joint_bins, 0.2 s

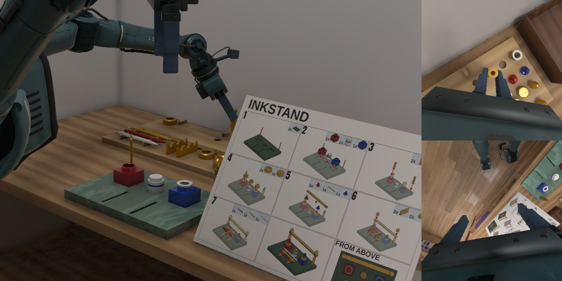R joints 147 33 -106 103 -41 98 -114, 332 -117 401, 0 0 -100, 0 100 0, 110. L joints 92 64 -108 50 -65 49 -26, 590 590 98, 52 -4 -85, -8 -100 0, 18. Torso joints 377. Base. Camera 213 -1132 613, 17 93 -32, 98 -17 3

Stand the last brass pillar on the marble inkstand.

128 128 128 128 128 128 128 255 149 138 131 143 115 147 133 0 128 128 128 128
